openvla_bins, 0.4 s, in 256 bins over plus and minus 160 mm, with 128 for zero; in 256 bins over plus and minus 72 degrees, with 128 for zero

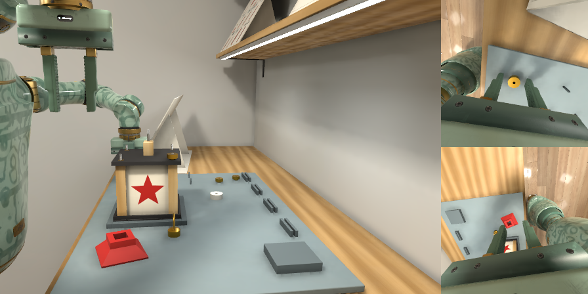R -202 -60 475, -2 98 18, -96 3 -26, 35. L -285 90 1104, -1 98 18, 99 -1 15, 46. Base. Camera 322, 2 -98 -18

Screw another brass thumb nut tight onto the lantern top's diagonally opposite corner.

128 128 128 128 128 128 81 127 129 128 128 128 128 32 128 128 128
